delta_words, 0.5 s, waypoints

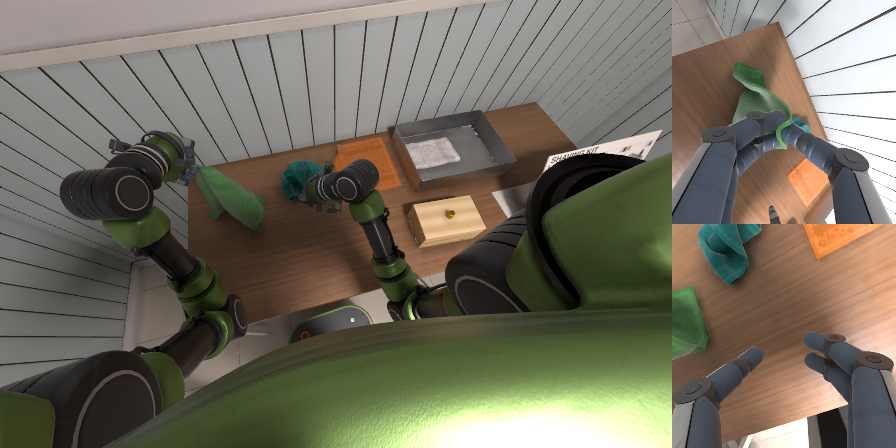R -45 621 357, -8 97 25, 99 11 -10, 39, tips 0 -29 145, 12 27 147, -12 28 147. L -336 443 363, -17 82 54, 32 -47 82, 0, tips 0 5 142, 12 -7 145, -12 -7 145. Base. Camera 835, 0 90 43, 100 0 0

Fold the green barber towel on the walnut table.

R right 0 close 1t500501500i500500500m500499500 L right 28 down 65 near 42 tipnear 12 cw 7t500487494i500511495m500511495 B500500500
